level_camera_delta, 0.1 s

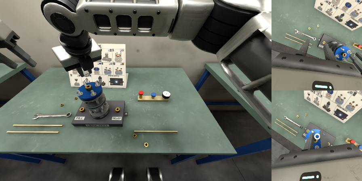R -196 202 298, -33 87 36, 73 0 69, 21. L -392 159 284, -5 96 27, 98 0 20, 49. Base. Head 0 46. Camera 1281, 0 72 70, 100 0 0

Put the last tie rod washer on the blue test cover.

R475522503500473501497 L500500500 B500500500 E500500
